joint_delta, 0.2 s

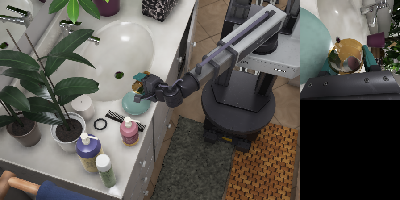R joints 30 75 75 -68 -83 6, 460 -431 64, -36 -86 -37, -29 -27 92, 53. Torso joints 442. Base. Camera 1242 -103 1257, -51 -19 -84, -31 95 -2

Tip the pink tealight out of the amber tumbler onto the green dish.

R496507507498466412495 T502 B500500500
